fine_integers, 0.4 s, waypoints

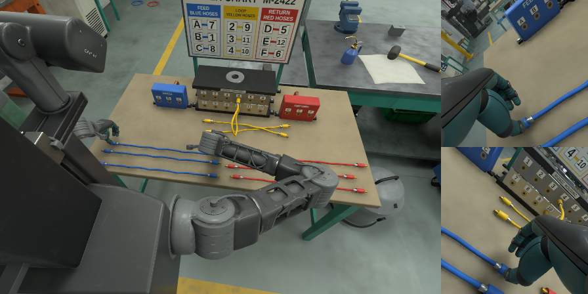R 457 -232 868, 2 -8 -100, 99 -11 2, 28, tips 15 25 124, 24 69 125, 6 68 125, -10 40 66. L 515 250 867, 3 6 -100, -99 12 -2, 28, tips 15 -26 125, 24 -69 125, 6 -68 125, -10 -40 66. Base. Camera -86 -267 1652, 58 1 -82, 2 -100 0
45699,-23197,86803,22915,20486,-603,2831,1502,2522,12420,2363,6861,12534,636,6844,12518,-1021,4000,6584,51466,25028,86702,-20401,23037,445,2779,1527,-2558,12483,2372,-6859,12523,648,-6816,12530,-983,-4010,6618,0,0,0

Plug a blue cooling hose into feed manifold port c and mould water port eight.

45091,-23089,83307,22927,20521,-638,2035,1502,2921,12420,2363,6361,12534,636,6344,12517,-1023,3999,6593,50792,25187,83153,-20458,23023,510,1851,1527,-3158,12483,2372,-6459,12523,648,-6316,12530,-985,-3997,6652,-11,1,1
